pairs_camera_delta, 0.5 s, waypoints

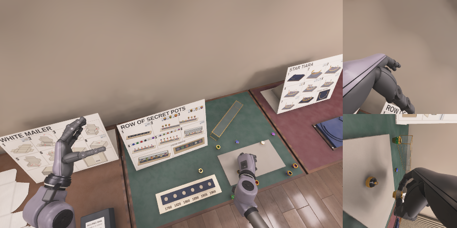R 411 243 803, 78 7 62, -29 -83 47, 9, tips 14 28 108, 22 60 110, 5 45 62, -12 42 56, -28 40 51. L -257 68 503, 73 -52 45, 62 77 -12, 96, tips 15 12 123, 26 -105 124, 5 -106 125, -16 -106 122, -40 -102 103. Base. Head -17 60. Camera 877, 0 -50 -87

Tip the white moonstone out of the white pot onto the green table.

R: position x=+10 y=-45 z=+39 rotation rx=+1.0 ry=-13.6 rz=+21.6 grip=-9 thumb thumb_x=+2 thumb_y=+10 thumb_z=-4 index index_x=-1 index_y=-9 index_z=-5 middle middle_x=+0 middle_y=+0 middle_z=+0 ring ring_x=+0 ring_y=+0 ring_z=+0 little little_x=+0 little_y=-1 little_z=+0 | L: position x=+0 y=-1 z=+0 thumb thumb_x=+0 thumb_y=+0 thumb_z=+0 | base forward=+0 left=+0 turn_left=+0.0
